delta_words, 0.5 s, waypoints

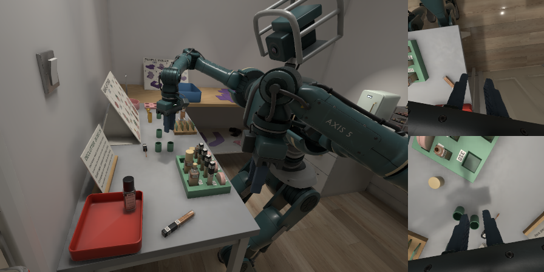R -106 357 784, 1 100 0, -49 0 -87, 23. L 140 271 361, 0 100 0, -5 0 -100, 28. Base. Camera 1305, 5 43 90, 99 -11 0

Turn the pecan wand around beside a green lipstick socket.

R left 97 down 55 away 47 cw 32 tipleft 1 L right 0 tipaway 0 B500500500
